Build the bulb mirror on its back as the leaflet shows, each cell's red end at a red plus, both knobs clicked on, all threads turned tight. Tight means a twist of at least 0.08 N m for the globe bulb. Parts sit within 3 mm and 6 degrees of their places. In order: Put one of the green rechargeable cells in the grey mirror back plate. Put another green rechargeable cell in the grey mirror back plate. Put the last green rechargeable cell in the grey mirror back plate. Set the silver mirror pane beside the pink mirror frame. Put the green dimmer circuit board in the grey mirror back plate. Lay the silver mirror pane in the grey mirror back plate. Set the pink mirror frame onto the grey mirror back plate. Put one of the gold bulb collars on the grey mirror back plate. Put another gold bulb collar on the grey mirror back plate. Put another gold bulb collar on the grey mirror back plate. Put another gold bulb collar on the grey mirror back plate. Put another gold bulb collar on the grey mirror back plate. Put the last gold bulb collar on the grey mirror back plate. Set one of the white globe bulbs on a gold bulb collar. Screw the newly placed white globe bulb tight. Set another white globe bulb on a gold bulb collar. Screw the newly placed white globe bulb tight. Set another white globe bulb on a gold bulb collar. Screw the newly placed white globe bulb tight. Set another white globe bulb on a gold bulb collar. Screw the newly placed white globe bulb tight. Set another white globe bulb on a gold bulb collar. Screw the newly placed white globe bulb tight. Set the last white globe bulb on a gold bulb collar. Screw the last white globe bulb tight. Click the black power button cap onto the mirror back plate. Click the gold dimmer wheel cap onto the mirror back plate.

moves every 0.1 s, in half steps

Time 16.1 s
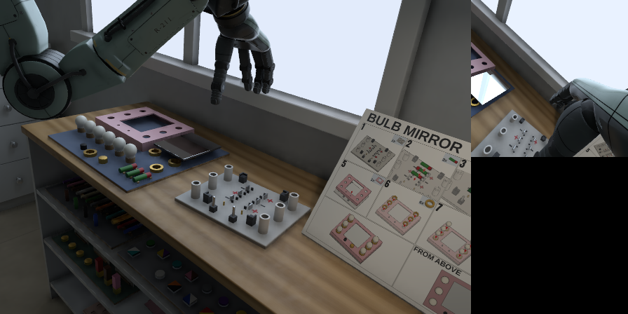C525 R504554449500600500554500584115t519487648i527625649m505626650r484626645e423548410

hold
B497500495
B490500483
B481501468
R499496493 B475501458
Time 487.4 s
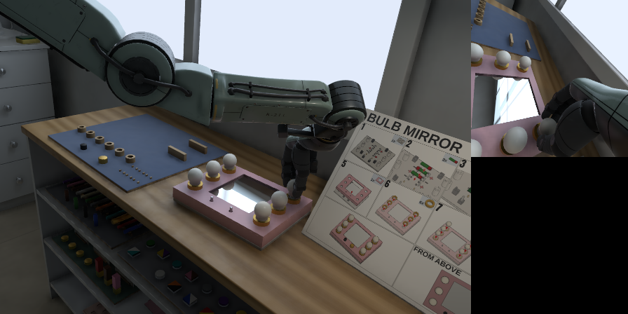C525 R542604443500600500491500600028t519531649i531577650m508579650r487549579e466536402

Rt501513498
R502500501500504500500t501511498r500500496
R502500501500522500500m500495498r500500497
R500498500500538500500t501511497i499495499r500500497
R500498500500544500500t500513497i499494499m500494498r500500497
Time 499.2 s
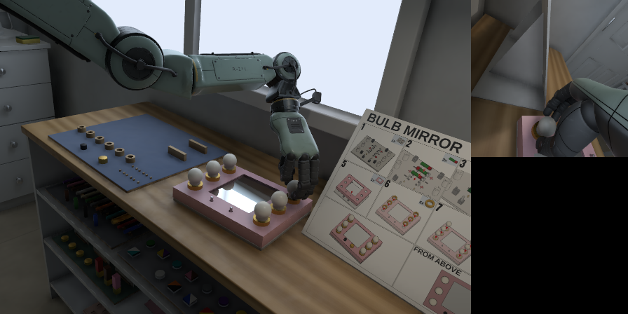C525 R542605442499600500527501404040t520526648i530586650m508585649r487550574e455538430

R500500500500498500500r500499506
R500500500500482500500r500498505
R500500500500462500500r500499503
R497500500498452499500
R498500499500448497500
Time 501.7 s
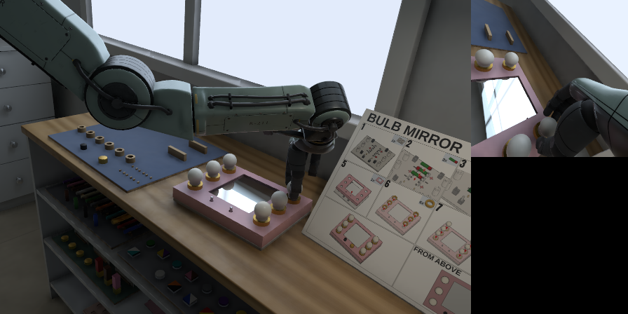C525 R542605442500600500509500600040t520526648i530586650m508585649r487548580e458545401

R500498500502458501500
R500498500500470500500
R500498500500488500500
hold
Rt500499500
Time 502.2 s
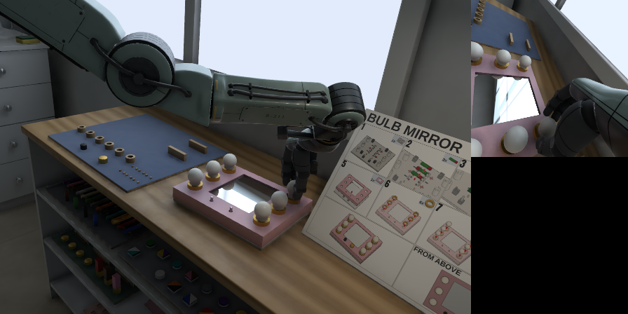C525 R542605443500600500491500600040t520526648i530586650m508585649r487548580e466536402

Rt500503500i500497500m500497500
Rt500504500i500496500m500496500
Ri500496500
Rt500503500i500495500m500496500
Rt499498500i500496500m500496500
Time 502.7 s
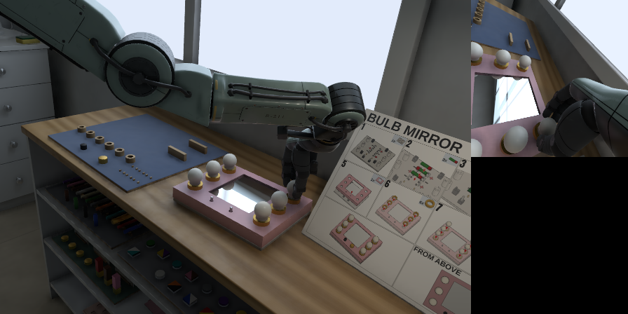C525 R542605442500600500492500600031t520530648i530580650m508580649r487548580e466536402

Ri500495500m500496500
Ri500495500m500501500
Ri500495500
Rt500501500i501500500m500499500
Rt501507499i500498499m500496499r500500499
Rt501512498i499495498m500494498r500500496
Rt501511498m500494498
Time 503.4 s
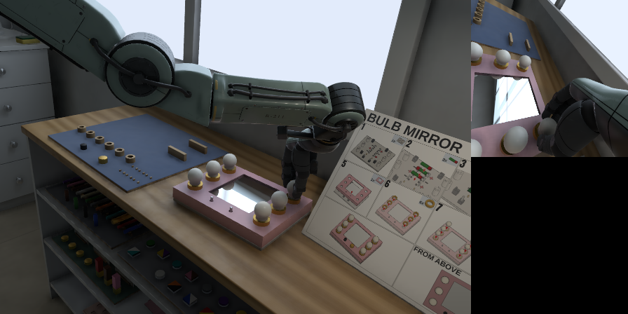C525 R542605443500600500492500600027t520531648i531576650m508578649r487548577e466536402

R500500500500512500500t500507499i499496499m499496499r500500496
R500498500500530500500t500508499i499495499m499495499r500500497
R500498500500542500500r500500497
R500500500500544500500t501509498m500494498r500500497
R500500500500550500500t501511497i499493498m500493498r500501497
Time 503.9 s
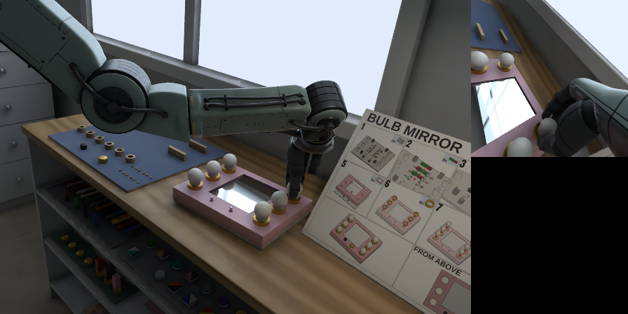C525 R542605443499600500525500597027t519531648i530576650m508578650r487548572e456547401

R500500500500560500500t501512497r500501497
R500500500498568499500r500501497
R498500499498568499500
R498498499500566500500r500501498
R500500497500566500500
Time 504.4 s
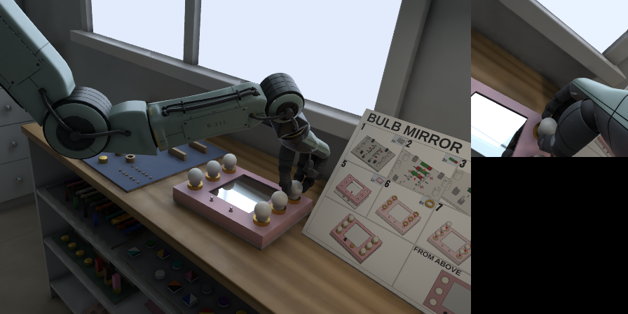C525 R542605443499600501578500563026t519532648i531576650m508578650r487550568e440560402

R498500499498564499500
R498498499497564500500m500493497r499502499
R498498499497564500500
R498498499497562500500
R498498499499562502500
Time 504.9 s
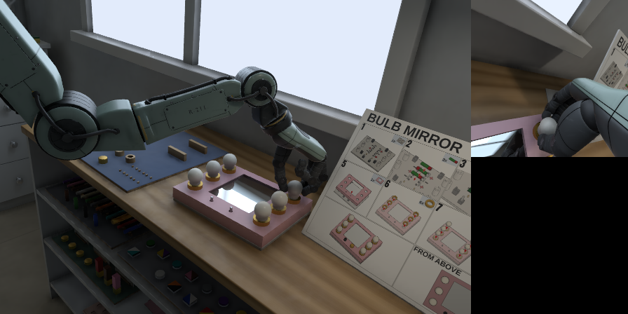C525 R543605443500600501600500506026t519532648i531576650m508578650r486552567e433564408

R498498499499564502500
R497498497497566500500
R497498497497566500500
R496498499497568500500
R496498499497570503500
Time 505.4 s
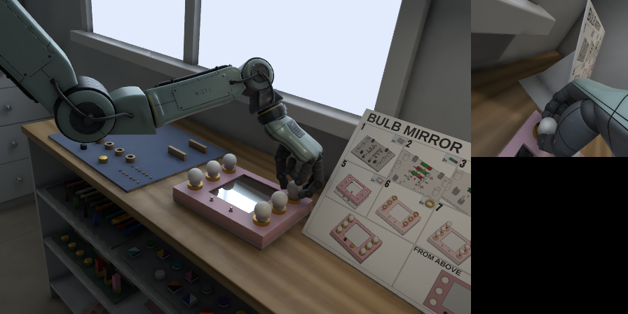C525 R543605443501600501583500444026t520532648i531577650m508578650r486552567e437560417

R497498500497572503500
R496498499497568503500
R496496499497558503500
R496496499499552502500
R496498499499550502500t500510498
